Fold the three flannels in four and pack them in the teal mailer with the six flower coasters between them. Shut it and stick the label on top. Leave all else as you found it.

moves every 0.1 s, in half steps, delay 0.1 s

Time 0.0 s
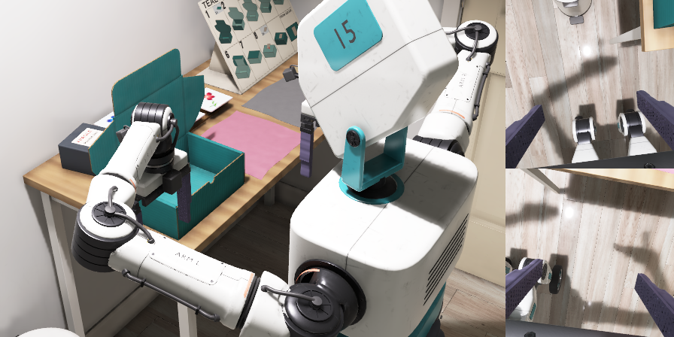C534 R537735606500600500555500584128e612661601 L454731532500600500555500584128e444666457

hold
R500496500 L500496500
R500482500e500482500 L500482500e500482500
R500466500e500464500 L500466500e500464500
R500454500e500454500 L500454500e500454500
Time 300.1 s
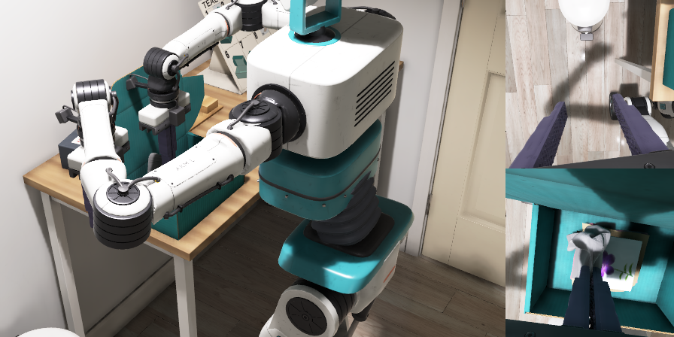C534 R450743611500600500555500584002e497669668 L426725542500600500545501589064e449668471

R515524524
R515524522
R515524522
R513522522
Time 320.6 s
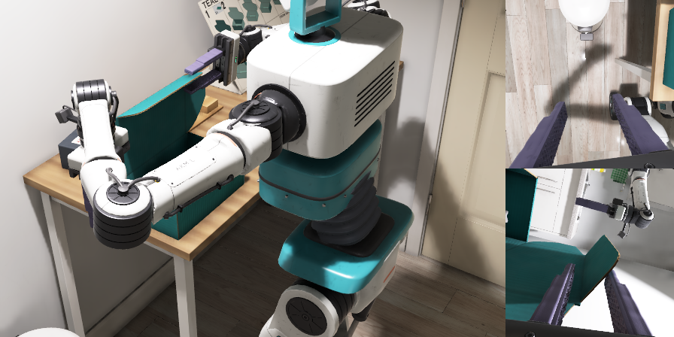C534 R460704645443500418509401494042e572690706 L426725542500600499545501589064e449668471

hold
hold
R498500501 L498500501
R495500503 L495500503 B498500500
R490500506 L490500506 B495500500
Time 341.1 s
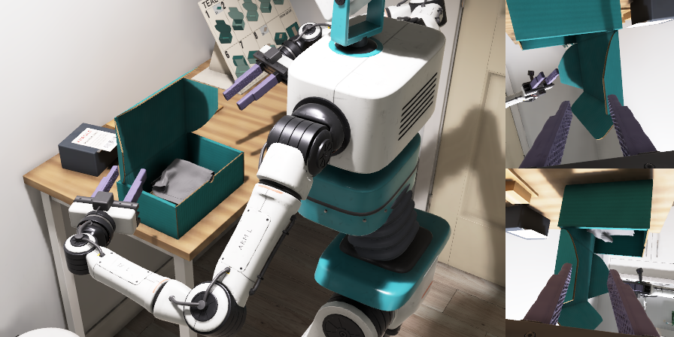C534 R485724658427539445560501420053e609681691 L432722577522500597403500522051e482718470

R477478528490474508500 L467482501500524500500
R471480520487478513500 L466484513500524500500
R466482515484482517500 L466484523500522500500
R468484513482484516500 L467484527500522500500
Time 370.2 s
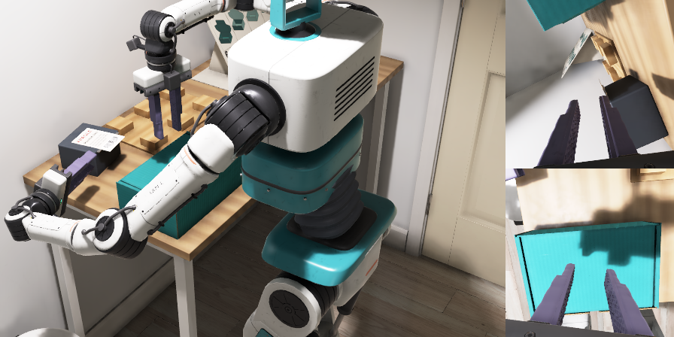C534 R449727624501600500572499569038e494663683 L400747626538502592473596509028e435722525

R505496497500484502500 L505514532487498478495
R504494499500486502500 L508518535488498479500
R502494499500488500500 L507516532488498481496
R503496497500488500500 L507514530490498483500
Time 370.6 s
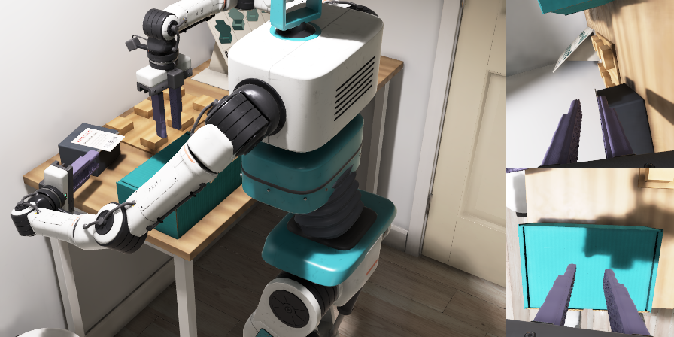C534 R449726623501600500564500577038e494662683 L402750632538504593490600500022e434722529

R503498497500488502497 L508512528493498486500
R502498499500490502500 L511508531496500493500
R502498499500492500500 L511504531
L508502520
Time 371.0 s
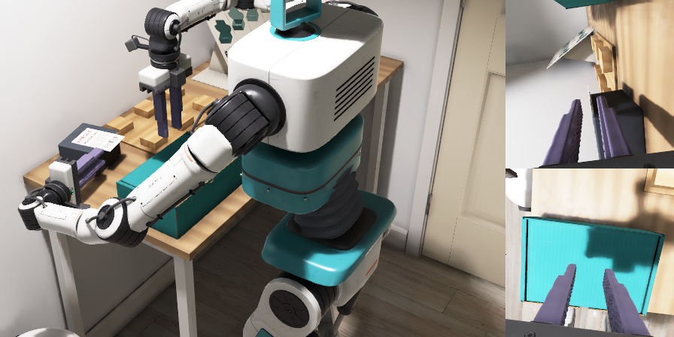C534 R450725622500600500557500582037e494662683 L404752639538505592498600495022e434722534

R500498500500498500500
hold
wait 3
L501500502
L503500507
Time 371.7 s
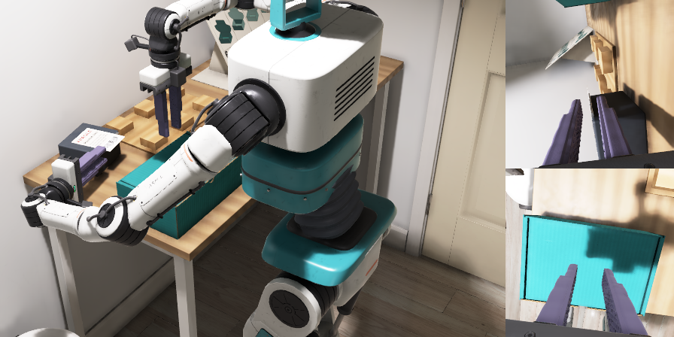C534 R450725622500600500556500583035e494662683 L404753641538505592498600495022e434722535

L504500509
L504500511
L506500512
L506500510
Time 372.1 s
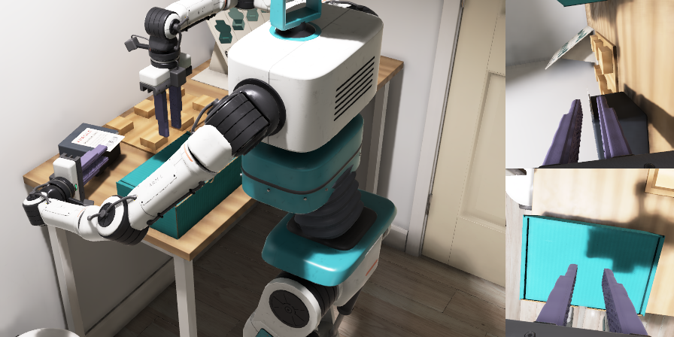C534 R450725622500600500556500583035e494662683 L405753643538505593498600495022e435723536

L506502510
L506502512
L504500511
L504500509
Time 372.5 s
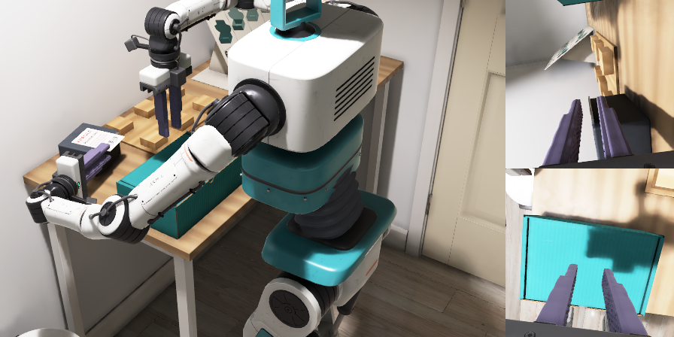C534 R450725622500600500556500583035e494662683 L406753645538505592498600495022e435723537

L504502509
L506502512
L506500512
L506500510
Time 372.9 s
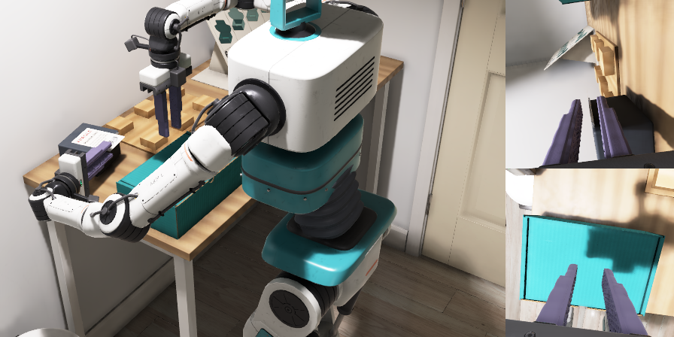C534 R450725622500600500556500583035e494662683 L407753647538505593498600495022e435723539

L506502510
L506502510
L503500507
hold
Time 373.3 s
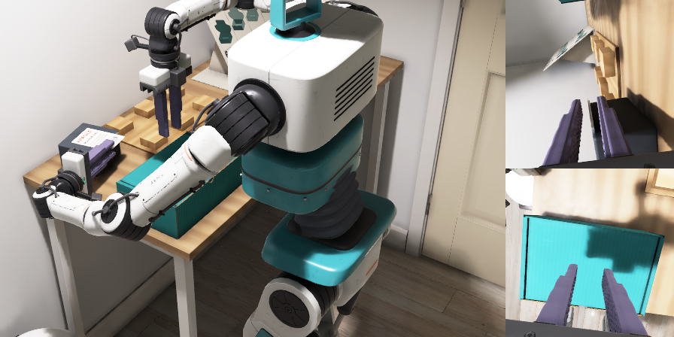C534 R450725622500600500556500583035e494662683 L408753649538505592498600495022e435723540

hold
L500500500500500498479
hold
hold
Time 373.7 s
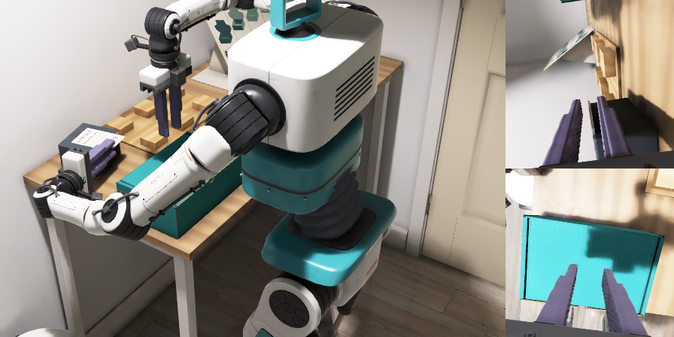C534 R450725622500600500556500583035e494662683 L408753650538505592499600495022e435723540

hold
hold
hold
hold
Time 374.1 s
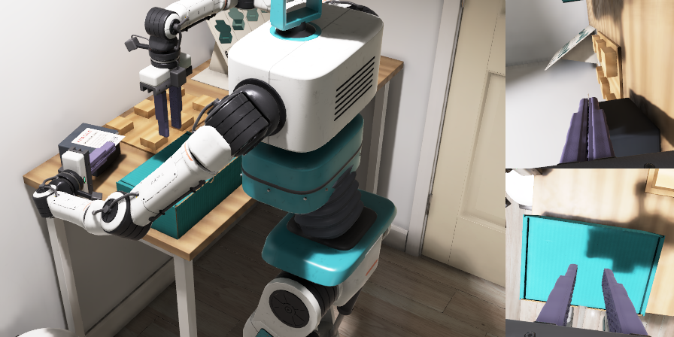C534 R450725622500600500556500583035e494662683 L408753650538505592498600496000e435723541

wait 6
L500502500499498498500
L500498500497498495500
L500494500496500493500
L498492500496500491500
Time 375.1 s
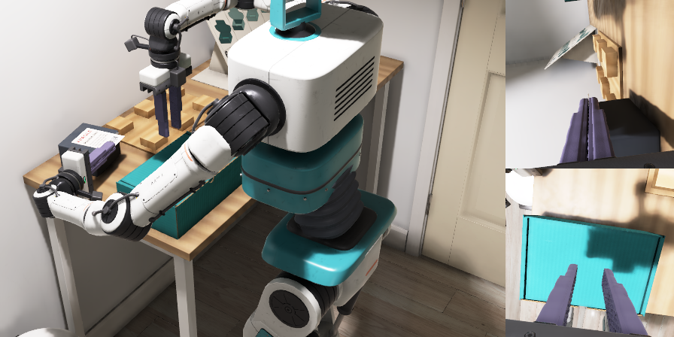C534 R450725622500600500556500583035e494662683 L408752650537505593501600494000e436723540

L498490500496500491500
L498490501496500491500
L498492501497500493500
L498494501499500496500
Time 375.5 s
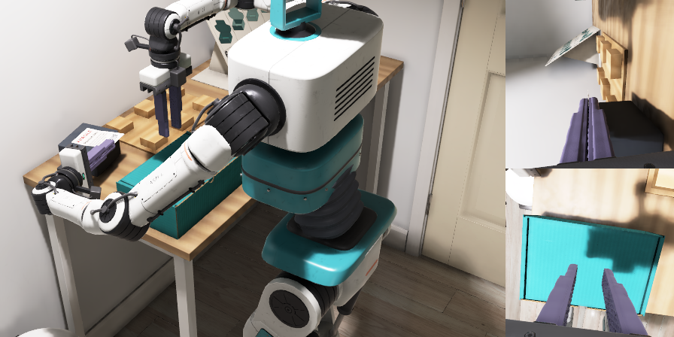C534 R450725622500600500556500583035e494662683 L408750650538505592508599491000e435723539

hold
L500498500
L500498500500500498500
hold
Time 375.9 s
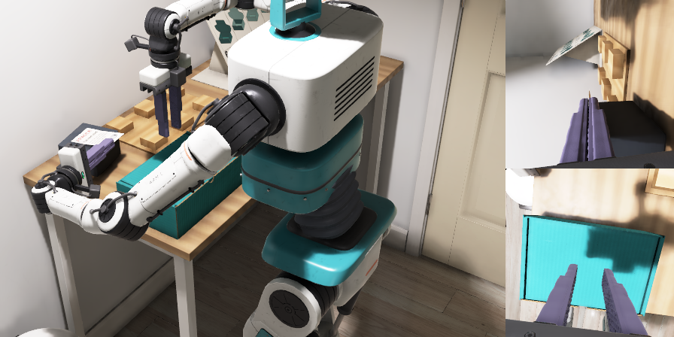C534 R450725622500600500556500583035e494662683 L408750650538505592509599491000e434722539

hold
hold
hold
L500498500499500498500
L500496500497500495500
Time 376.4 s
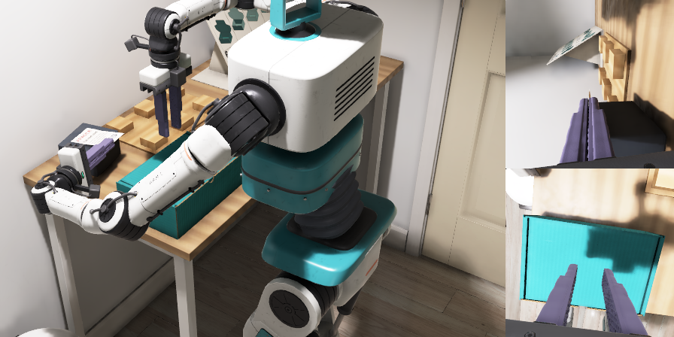C534 R450725622500600500556500583035e494662683 L408750650538505592510599491000e434722539

L500492502497500493500
L500490502496500491500
L498490501496500491500
L498490500496500491500
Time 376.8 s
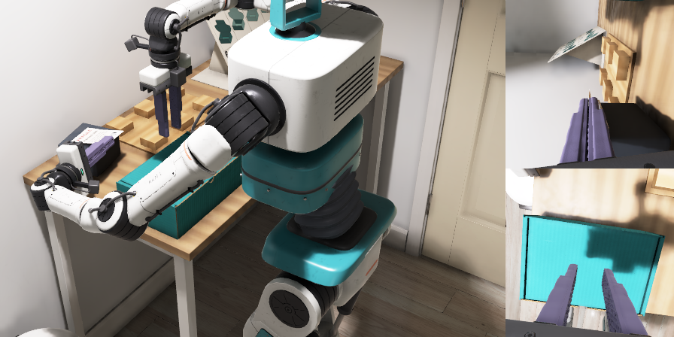C534 R450725622500600500556500583035e494662683 L408748650538505592516598488000e434722539

L498490500496500489500
L498488500494500488500
L498488501494500488500
L500490502
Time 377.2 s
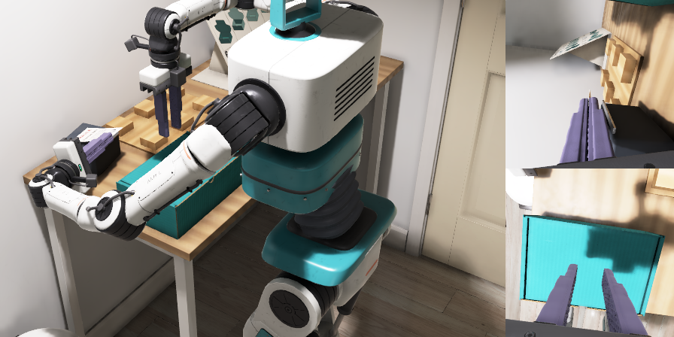C534 R450725622500600500556500583035e494662683 L407745650539505592525596485000e433721538

L500490500
L500488498501500502500
L502488499
L502490499501500504500
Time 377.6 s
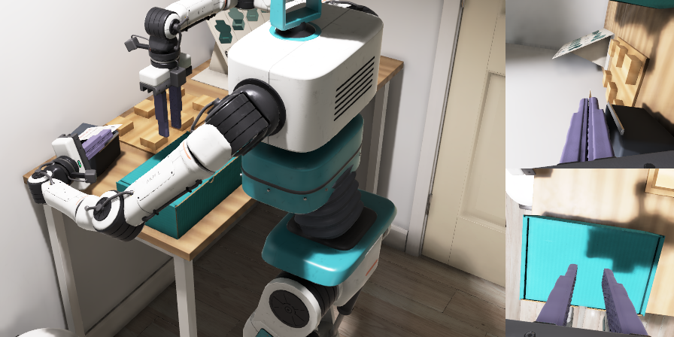C534 R450725622500600500556500583035e494662683 L407743650539505592525596485000e432720537

L502490500501500504500
L502490500503500505500
L502488499503500505500
L500488498503500505500
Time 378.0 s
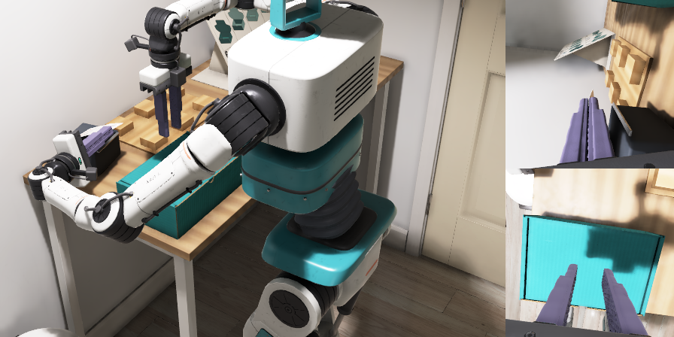C534 R450725622500600500556500583035e494662683 L408741650539505592521597486000e432720535

L500488500501500504500
L502490500501500504500
L502490499503500505500
L502488499503500505500
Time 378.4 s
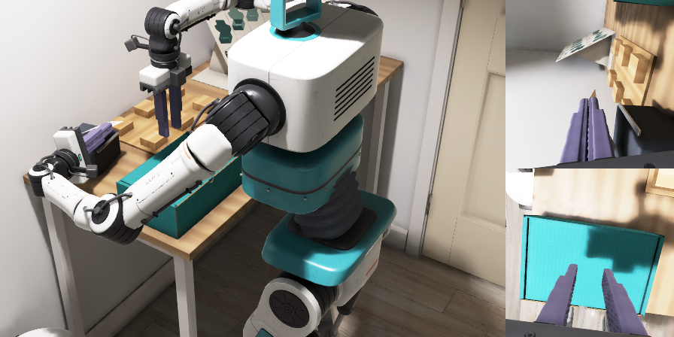C534 R450725622500600500556500583035e494662683 L408738650538505592517598488000e432720533

L502488500501500504500
L502488500501500504500
L502488499503500505500
L500490498503500505500
